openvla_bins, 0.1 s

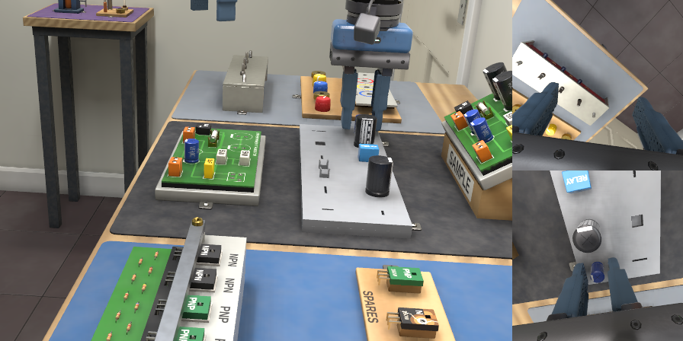R 137 -68 877, -5 92 38, -100 -6 3, 28. L -70 -260 1071, -4 92 38, -46 -36 82, 94. Base. Camera 298, 4 -92 -38

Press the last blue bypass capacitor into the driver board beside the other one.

128 128 128 128 128 128 0 128 128 128 128 128 128 255 128 128 128
